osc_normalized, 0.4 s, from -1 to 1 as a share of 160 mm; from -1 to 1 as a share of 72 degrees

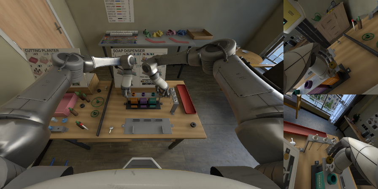R 599 -143 143, 0 1 -100, -56 -83 0, 32, tips 15 27 134, 26 75 135, 7 75 135, -11 43 70. L 599 118 144, 0 0 -100, 100 -8 0, 31, tips 15 -27 134, 25 -74 135, 6 -75 135, -11 -44 67. Base. Head 0 50. Camera 136 0 688, 64 0 -77, 0 -100 0

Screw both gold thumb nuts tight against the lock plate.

[0.000, 0.005, 0.001, -0.002, 0.001, 0.575, 0.37, 0.000, 0.000, 0.000, 0.000, 0.000, 0.000, 0.000, 0.000, 0.000, 0.000, 0.000, 0.000, -0.002, 0.008, 0.003, 0.001, 0.000, 0.582, 0.38, 0.000, 0.000, 0.000, 0.006, -0.005, 0.001, 0.000, 0.000, 0.000, 0.000, 0.002, 0.008, 0.000, 0.000, 0.000, 0.000, 0.000]
